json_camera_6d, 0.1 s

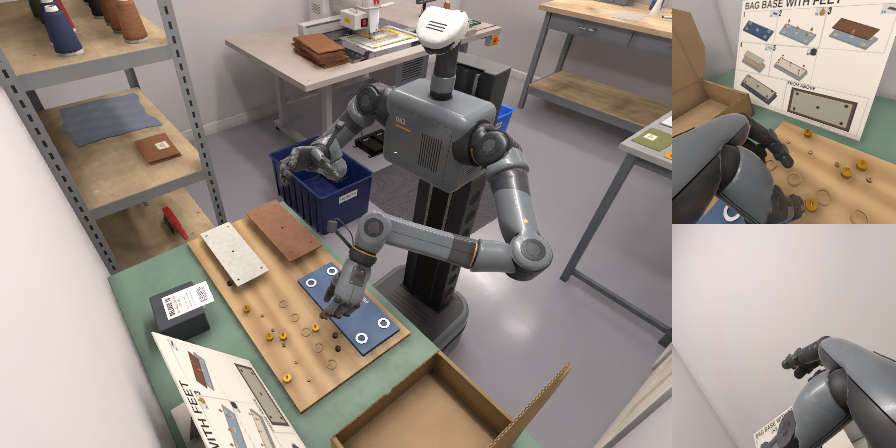R -52 -120 931, 32 59 -74, -89 -8 -45, 96, tips 17 -13 122, 29 106 123, 6 107 125, -18 107 121. L -20 194 942, -47 62 64, 2 -71 70, 18, tips 17 -23 124, 26 -70 125, 6 -44 75, -13 -40 66. Base. Camera 884, -1 -75 -66
{"right": {"position": [-0.052, -0.120, 0.931], "rotation": [0.325, -0.802, -0.502, -0.890, -0.079, -0.450], "gripper": 0.096, "thumb": [0.017, -0.013, 0.122], "index": [0.029, 0.106, 0.123], "middle": [0.006, 0.107, 0.125], "ring": [-0.018, 0.107, 0.121]}, "left": {"position": [-0.020, 0.194, 0.942], "rotation": [-0.884, -0.344, -0.316, 0.024, -0.709, 0.704], "gripper": 0.018, "thumb": [0.017, -0.023, 0.124], "index": [0.026, -0.070, 0.125], "middle": [0.006, -0.044, 0.075], "ring": [-0.013, -0.040, 0.066]}, "base": [0.000, 0.000, 0.000]}

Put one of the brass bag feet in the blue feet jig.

{"right": {"position": [-0.052, -0.120, 0.931], "rotation": [0.325, -0.802, -0.502, -0.890, -0.079, -0.450], "gripper": 0.096, "thumb": [0.017, -0.013, 0.122], "index": [0.029, 0.106, 0.124], "middle": [0.006, 0.107, 0.125], "ring": [-0.018, 0.107, 0.121]}, "left": {"position": [-0.019, 0.210, 0.961], "rotation": [-0.885, -0.343, -0.315, 0.024, -0.710, 0.704], "gripper": 0.018, "thumb": [0.017, -0.023, 0.124], "index": [0.026, -0.069, 0.125], "middle": [0.006, -0.044, 0.075], "ring": [-0.013, -0.040, 0.066]}, "base": [0.000, 0.000, 0.000]}
